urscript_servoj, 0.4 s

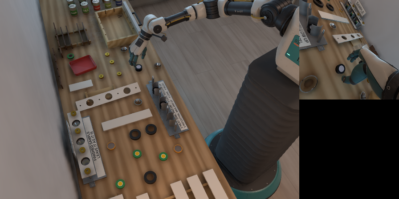R joints -2 65 75 84 -47 -40, 405 -619 67, 3 -10 -99, 96 27 0, 58, tips 15 10 124, 24 83 126, 6 83 126, -10 41 66, -21 39 59. Torso joints 407. Base. Camera 969 307 1158, -34 -49 -80, -82 57 0
servoj([-0.0334, 1.1409, 1.3069, 1.4711, -0.8217, -0.6898])
rq_move(100)
set_thumb([0.015, 0.010, 0.124])
set_index([0.024, 0.083, 0.126])
set_middle([0.006, 0.083, 0.126])
set_ring([-0.010, 0.041, 0.066])
set_little([-0.021, 0.039, 0.059])
set_torso([0.407])
set_base([0.000, 0.000, 0.0000])

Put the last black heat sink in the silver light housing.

servoj([0.0323, 1.0481, 1.2186, 1.4208, -0.8414, -0.7723])
rq_move(126)
set_thumb([0.015, 0.015, 0.124])
set_index([0.024, 0.079, 0.126])
set_middle([0.006, 0.077, 0.126])
set_ring([-0.010, 0.041, 0.067])
set_base([0.000, 0.000, 0.0001])
